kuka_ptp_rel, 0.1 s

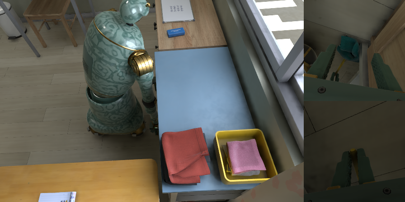R joints 28 9 -48 23 4 -32 4, 229 -299 77, -9 -24 -97, -83 55 -6, 12. L joints 37 18 -67 73 48 -51 -46, 356 38 210, -6 -38 -92, 96 -27 4, 60. Torso joints 4. Base. Camera -56 -975 1695, 20 51 -83, 89 -45 -6

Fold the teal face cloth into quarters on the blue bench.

R: PTP_REL {A1 -0.03, A2 -0.11, A3 0.36, A4 0.82, A5 0.29, A6 -1.06, A7 0.21}
R: GRIP(0.0)
